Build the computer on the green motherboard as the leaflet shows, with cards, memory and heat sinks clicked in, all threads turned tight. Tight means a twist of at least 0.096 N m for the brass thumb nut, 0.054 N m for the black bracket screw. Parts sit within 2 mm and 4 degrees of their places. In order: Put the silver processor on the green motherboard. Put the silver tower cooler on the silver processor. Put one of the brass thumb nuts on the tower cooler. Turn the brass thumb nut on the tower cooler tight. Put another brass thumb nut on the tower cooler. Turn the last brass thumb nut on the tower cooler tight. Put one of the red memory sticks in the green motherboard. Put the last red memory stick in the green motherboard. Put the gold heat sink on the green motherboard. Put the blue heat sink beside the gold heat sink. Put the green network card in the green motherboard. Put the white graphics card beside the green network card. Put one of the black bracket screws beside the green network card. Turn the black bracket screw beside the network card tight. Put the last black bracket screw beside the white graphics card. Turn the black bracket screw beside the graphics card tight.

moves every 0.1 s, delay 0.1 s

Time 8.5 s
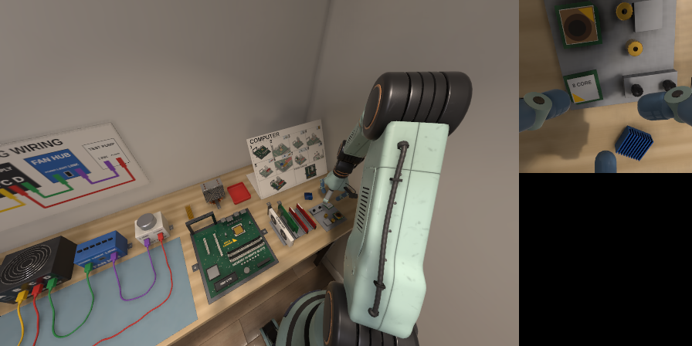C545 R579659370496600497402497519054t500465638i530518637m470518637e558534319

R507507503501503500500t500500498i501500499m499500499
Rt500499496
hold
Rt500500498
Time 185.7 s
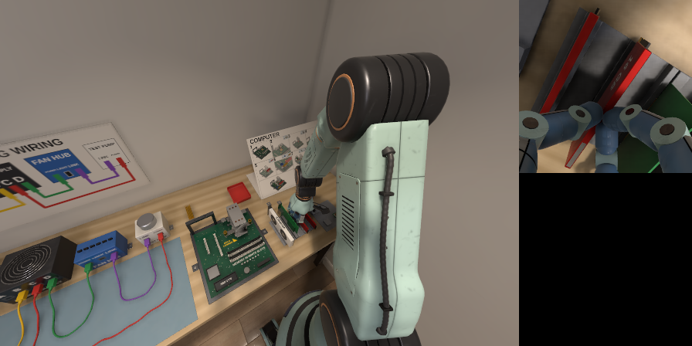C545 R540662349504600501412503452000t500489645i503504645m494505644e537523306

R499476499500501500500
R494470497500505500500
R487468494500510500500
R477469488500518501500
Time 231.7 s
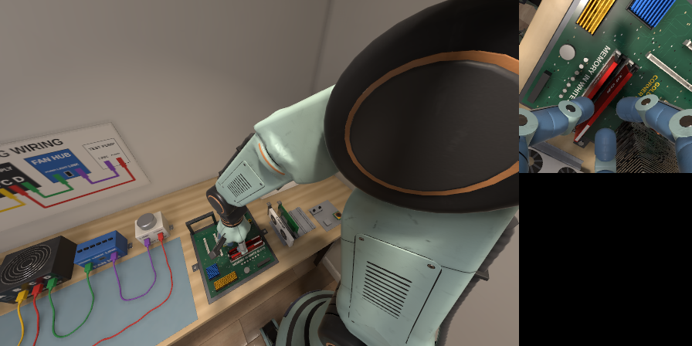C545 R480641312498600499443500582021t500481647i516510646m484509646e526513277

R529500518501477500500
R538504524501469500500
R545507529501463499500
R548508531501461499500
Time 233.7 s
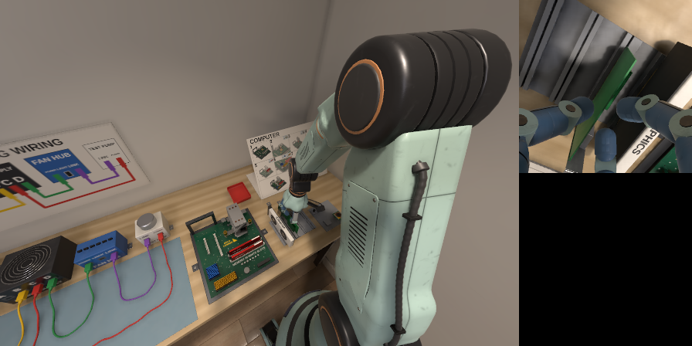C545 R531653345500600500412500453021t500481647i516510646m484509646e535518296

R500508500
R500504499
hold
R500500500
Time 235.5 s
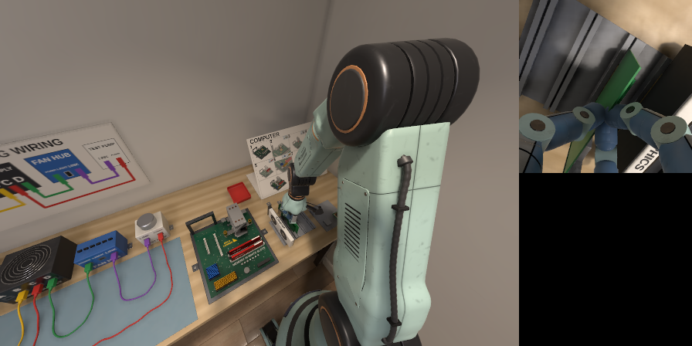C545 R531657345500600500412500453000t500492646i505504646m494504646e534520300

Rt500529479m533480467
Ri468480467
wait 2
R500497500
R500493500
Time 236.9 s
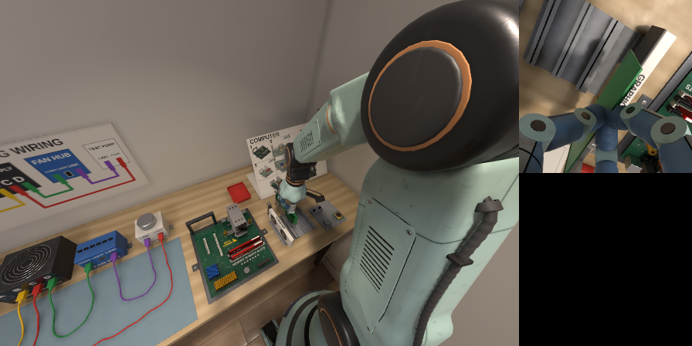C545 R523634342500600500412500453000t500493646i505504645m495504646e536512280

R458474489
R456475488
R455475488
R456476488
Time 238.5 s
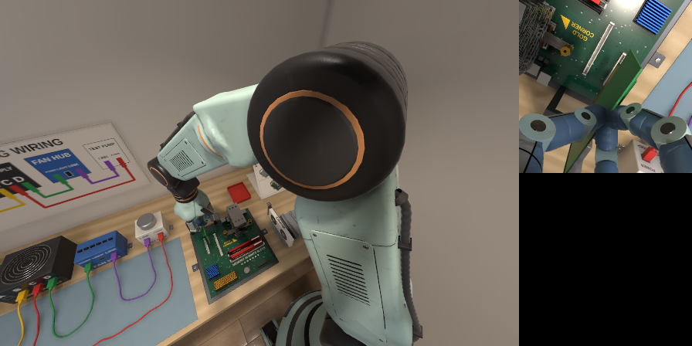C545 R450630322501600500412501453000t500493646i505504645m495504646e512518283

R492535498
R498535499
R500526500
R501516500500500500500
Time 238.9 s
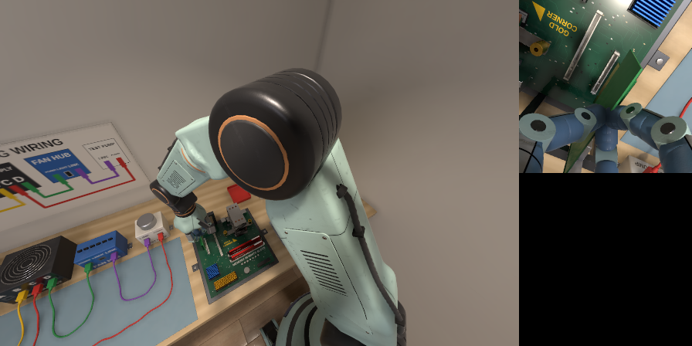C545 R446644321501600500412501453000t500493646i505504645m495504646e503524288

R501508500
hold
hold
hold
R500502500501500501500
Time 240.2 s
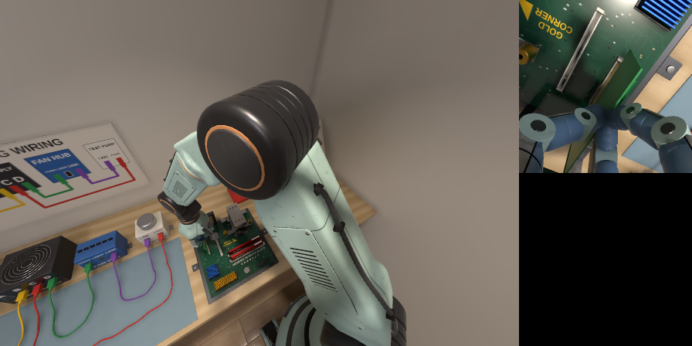C545 R446653321500600501412500452000t500493646i505504645m495504646e499528291

R500508500
R500509500
R500510500500500500500
R500510500
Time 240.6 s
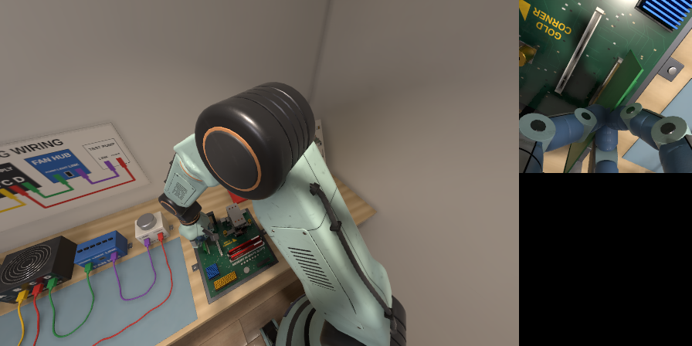C545 R446654321499600502412500452000t500493645i505504645m495504645e498528291

hold
hold
R499506500
R499502500
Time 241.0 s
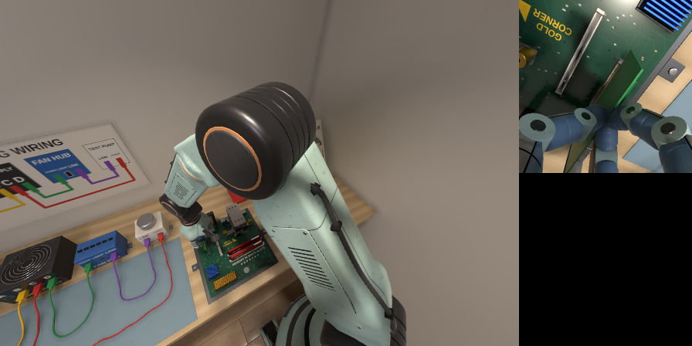C545 R446654321499600502412500452000t500493645i504504645m495504645e498528291

R499499500
R499497500
R499497500
R499497500
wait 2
Rt500516491i482489486m519489486
Rt500501500i499500500m501500500
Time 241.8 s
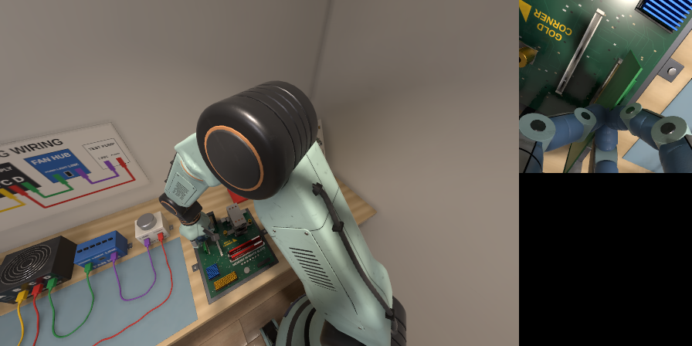C545 R446654321499600502412500452000t500493646i505504645m495504645e499528291

Rt500498500i502501500m498501500
Rt500496499i503502499m497502499
Rt500491499i509504500m491504500
Rt500487499i511505500m489505500
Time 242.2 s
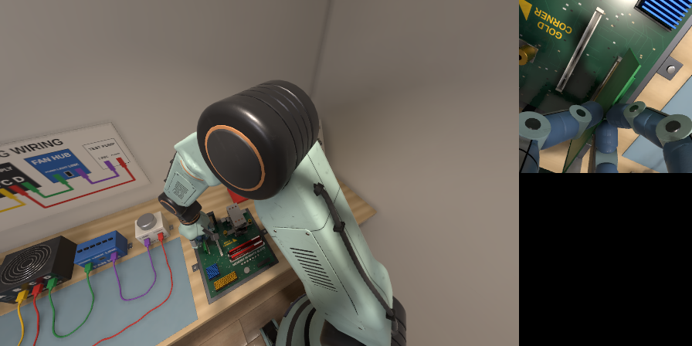C545 R446653321499600502412500452008t500487646i509506645m491506646e499527290

Rt500491501
Ri506503501
hold
Rm499501501
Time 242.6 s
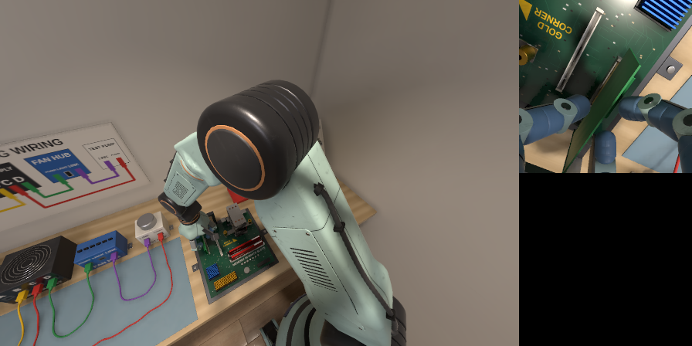C545 R446653321499600502412500452028t500477647i519511647m481511647e499527290

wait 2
R500498500t500489500i510506500m489506500
R500494500t500488500i512506500
R500486500
R502480501
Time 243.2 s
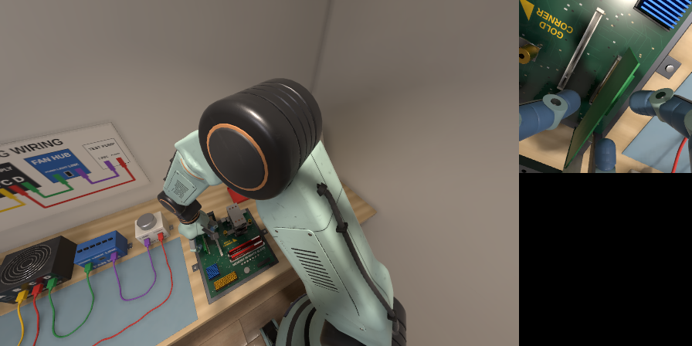C545 R446650321499600502412500452050t500466647i529516647m472516647e501526289

R510474502m498501500
R519471505t500499500i500501500
R530471508
R540474510
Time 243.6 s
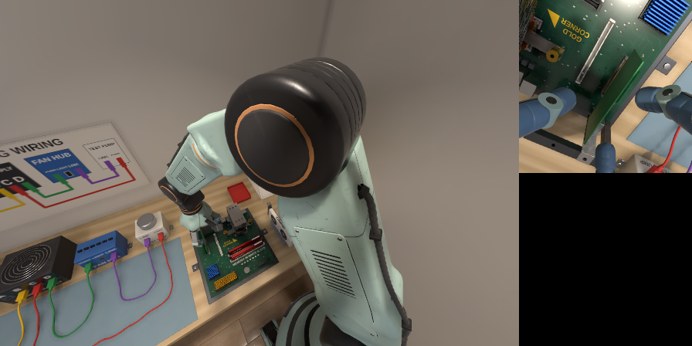C545 R452639323499600502412500452053t500465647i530517647m470517647e507522287

R545476511
R548476511499500499500
R548480511
R548486512
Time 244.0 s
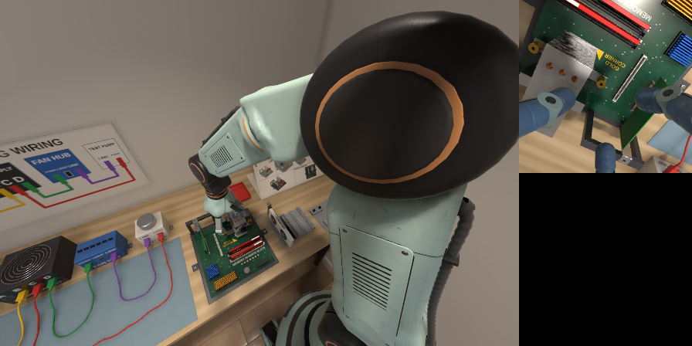C545 R472629327498600501412499452054t500465647i530518647m470517647e522514281

R549497513
R548509512
R547519512
R547525512500501498500
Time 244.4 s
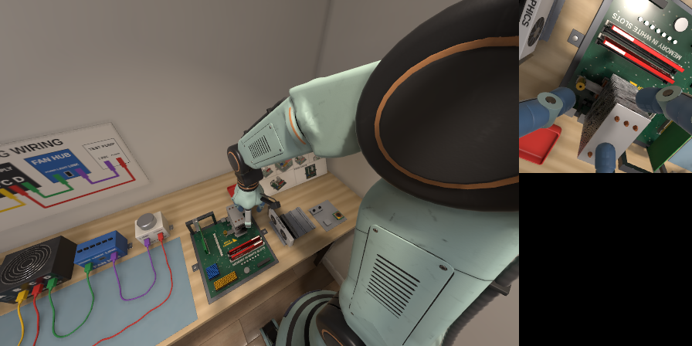C545 R493629332498600501412499452054t500465647i530518647m470517647e531512276

R548528512
R546529511500500499500
R540528509
R531526507
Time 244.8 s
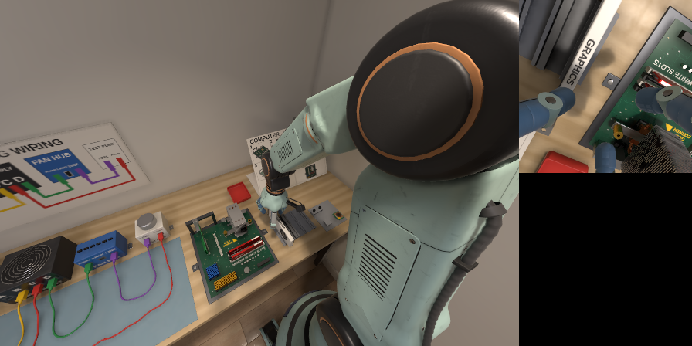C545 R513641337499600500412499453054t500465647i530518647m470517647e532513282

R519520505
R510514503
R504507501
hold
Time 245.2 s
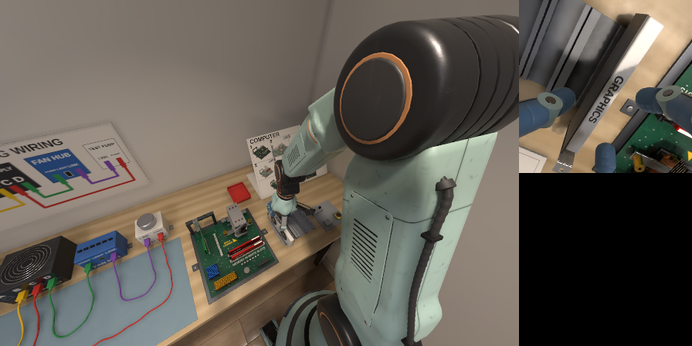C545 R520649339499600500412500453054t500465647i530518647m470517647e532515289

hold
hold
R500506499
R500512499500500499500
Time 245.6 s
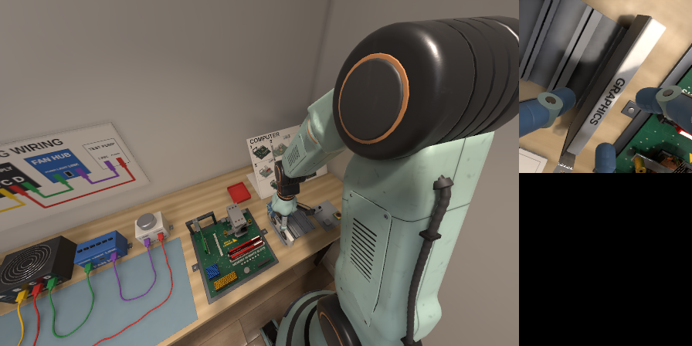C545 R520649339500600500412500453054t500465647i530518647m470517647e532515290

R501517499
R501518499
R501515499
R500509500500500500500
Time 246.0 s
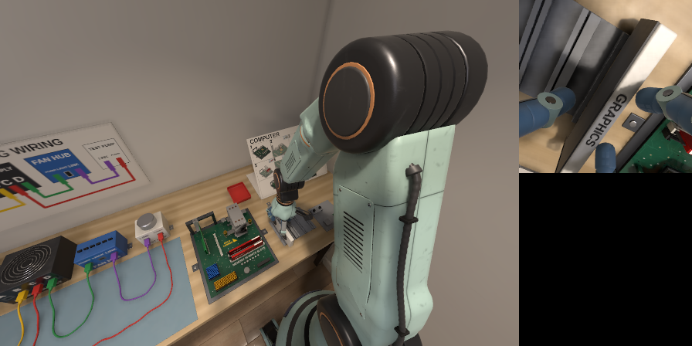C545 R520656338501600500412501453054t500465647i530518647m470517647e530518295

hold
hold
R500500500
hold
Rt500511500i491495500m509495500
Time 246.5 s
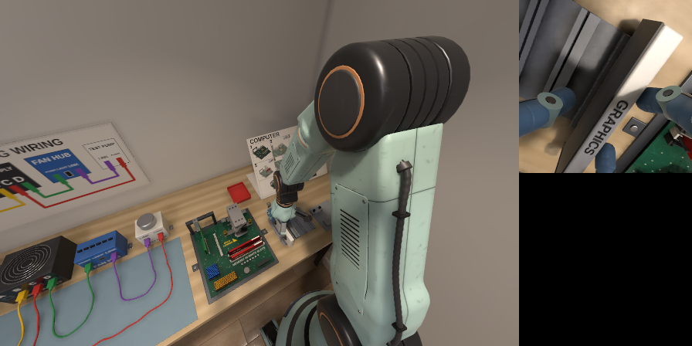C545 R520658338501600500412501453054t500465647i530518647m470517647e530519297

Rt500515501i489493500m511494500
Rt500516500i490494500m511494500
Rt500518497m507496499
Rt500520494i494496499m507495499
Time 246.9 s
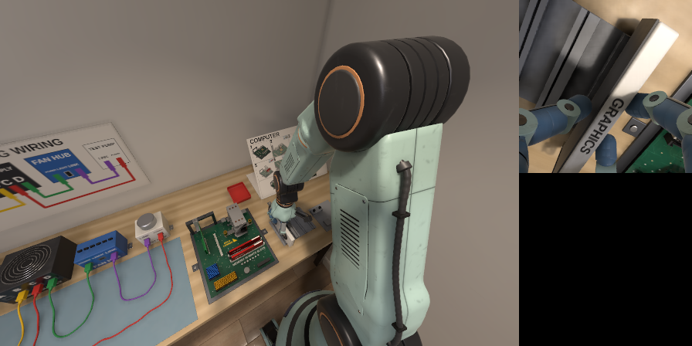C545 R520658338501600500412501453027t500483647i521513647m480513647e530519297

Rt500521493i493494498m507494498
Rt500522491i491490496m508490496
Rt500523489i490486494m509485494
Rt500523488i489481492m509480492
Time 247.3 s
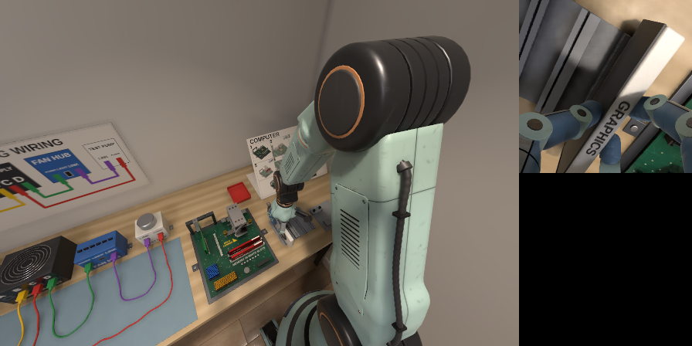C545 R520658338501600500412501453025t500489647i520516648m481516648e530519297

Rt500522488i489477491m509478492
hold
hold
R500498500
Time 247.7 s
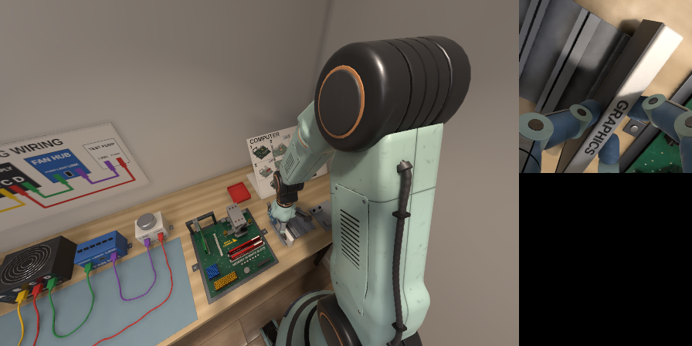C545 R520658338501600500412501453024t500488648i519514648m481514648e530519297

R500494500
R498486500
R495479499
R489472497
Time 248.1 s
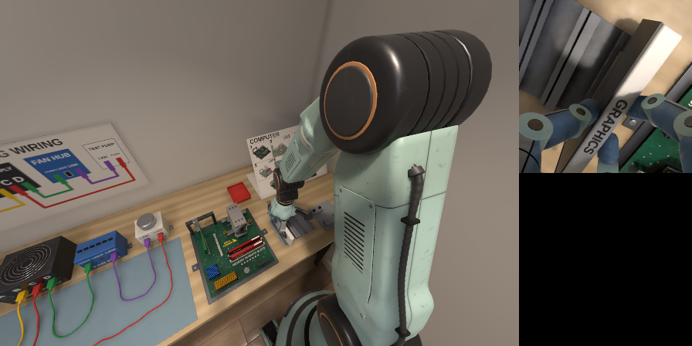C545 R520652338501600500412501453024t500487649i519513648m481513648e531517292

R482466495
R473463493
R467464492500500499500
R465464492
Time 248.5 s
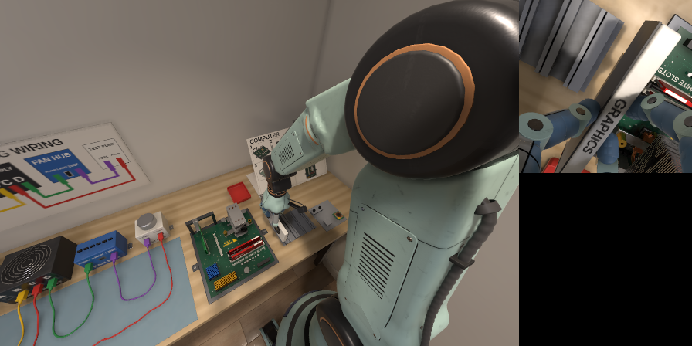C545 R511639336501600501412501453024t500487649i519513648m481513648e532513282

R464464492
R463465491500500500500
R462467490
R459474490500500499500
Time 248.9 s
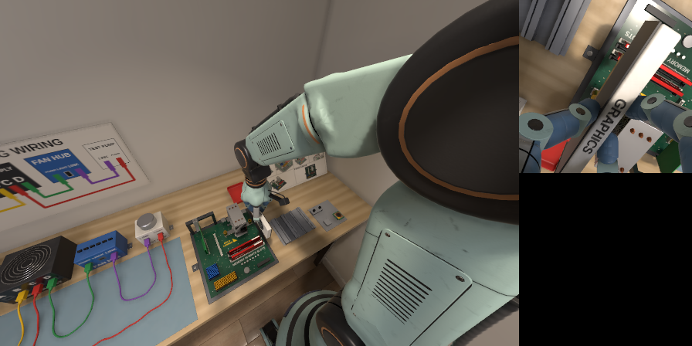C545 R495624332503600501412503453024t500487649i519513648m481513648e534511274

R457485489
R454497489500500500500
R452505488500500500500
R451510487
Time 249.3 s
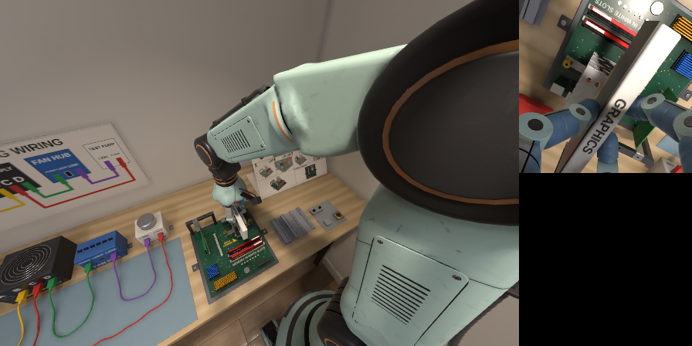C545 R476619327504600502412505453024t500487649i519513648m481513648e530511275

R454513488500500500500
R462520490
R473527493500500500500
R485534496
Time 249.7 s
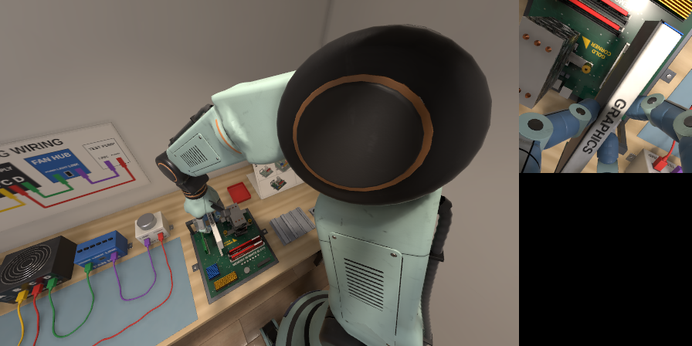C545 R459626323506600502412506453024t500487649i519513648m481513648e518516281

R494538499
R499539499
R501535500
R501526500
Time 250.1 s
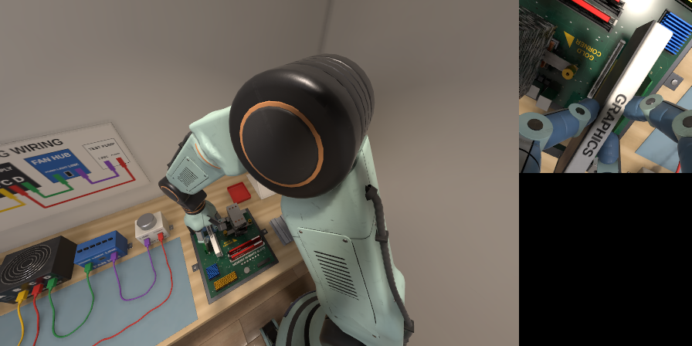C545 R456643322506600502412506453021t500486649i517512647m483512647e507522287

R500517500
R500508500
hold
hold
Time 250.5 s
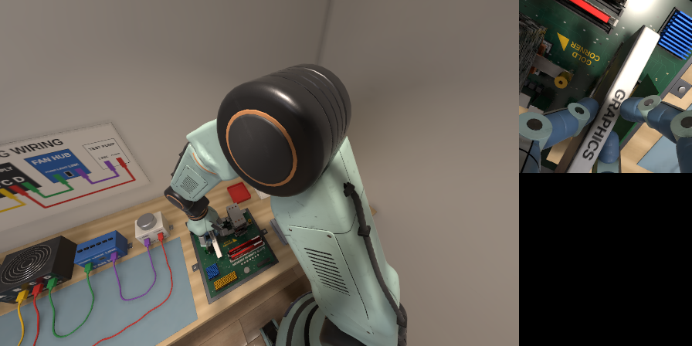C545 R456647322505600503412506453020t500485649i517512647m484512646e505523288

R500504500500502497500
R500504499501504494500
R499504499502505490500
R499504499503507488500i503498499m495497501
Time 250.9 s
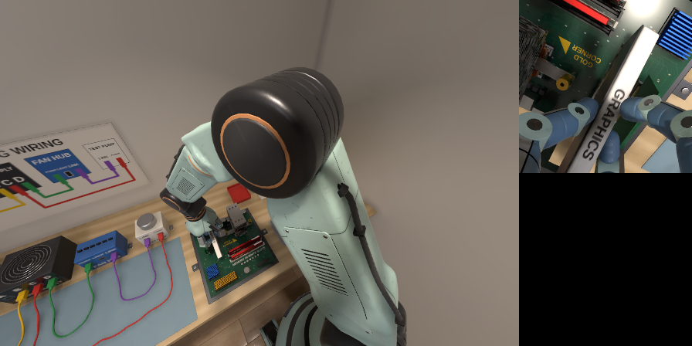C545 R456647322510599504411511457020t500485649i517512647m485512646e503524288

R500504499503506489500i504497498m492495501
R501504499502505492500i505494498m489491502
R501503500501503495500i505487498
Ri503484499m493486502
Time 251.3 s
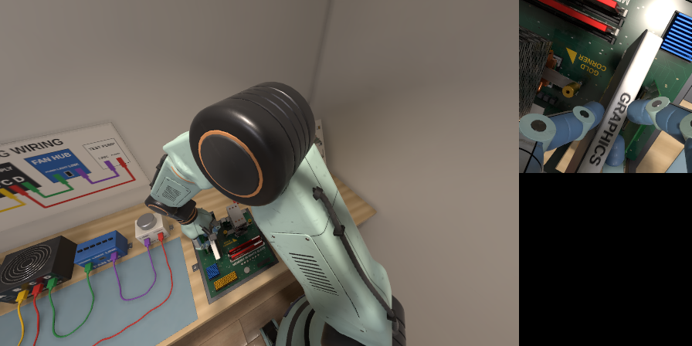C545 R456648321524597507410525465024t500491647i518517646m483518647e497528289

Ri500482499m496484501
hold
hold
R502501501
R502498500
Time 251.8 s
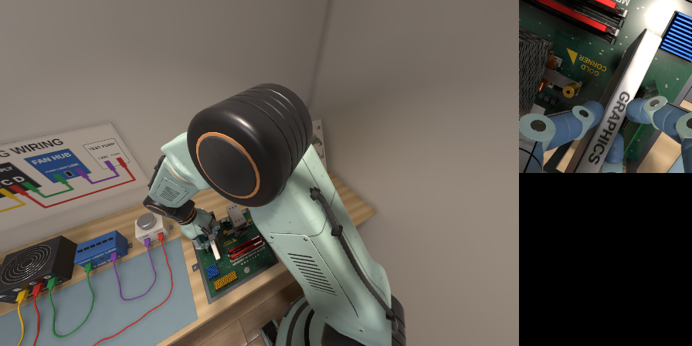C545 R455647321524597507410525465023t500490648i518516647m483518648e497528289

R502495499498500499500
R502491499497500499500
R502490499494499499500
R502492498491499499500
